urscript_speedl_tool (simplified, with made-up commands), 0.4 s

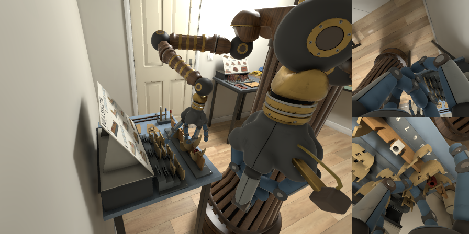R 81 517 692, -19 98 -9, 39 -1 -92, 0, tips 0 -8 178, 115 0 177, 0 10 178, -115 0 177. L 161 289 212, 1 100 0, -73 1 -68, 4, tips 0 16 165, -25 0 113, -1 -7 177, 15 0 151. Base. Camera 645, 2 49 87, 100 -4 0

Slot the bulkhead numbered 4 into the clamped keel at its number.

right: speedl(in_tool([0.002, 0.001, 0.026, 0.00, 0.00, -0.01]), a=5)
right: rq_move(255)
right: set_thumb([0.000, 0.000, 0.000])
right: set_index([0.000, 0.000, 0.000])
right: set_middle([0.000, 0.000, 0.000])
right: set_ring([0.000, 0.000, 0.000])
left: speedl(in_tool([0.000, 0.000, 0.000, 0.00, 0.00, 0.00]), a=5)
left: rq_move(249)
left: set_thumb([0.000, 0.002, 0.006])
left: set_index([0.000, 0.000, 0.000])
left: set_middle([0.000, 0.000, 0.000])
left: set_ring([0.000, 0.000, 0.000])
set_base([0.000, 0.000, 0.000])
